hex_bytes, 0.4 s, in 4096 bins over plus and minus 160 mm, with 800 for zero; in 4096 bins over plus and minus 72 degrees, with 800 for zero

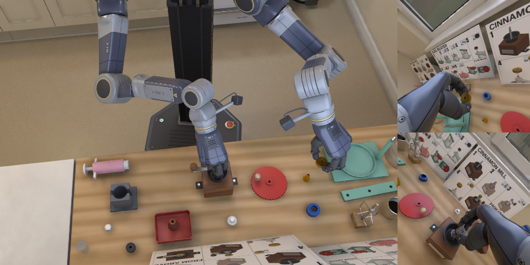R 35 991 491, 1 100 0, 32 0 -95, 13, tips 15 32 124, 24 60 126, 6 60 125, -10 43 56, -22 42 50. L 306 886 446, 0 100 0, -64 0 77, 21, tips 15 -29 124, 23 -65 125, 7 -65 125, -11 -43 56, -22 -42 51. Base. Camera 1929, -2 85 52, 100 2 0

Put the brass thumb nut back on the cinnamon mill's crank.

809808860800800800FE6800800800800800800800800800800800800800800800800800800800800800F17800800800800800800800800800800800800800800800800800800
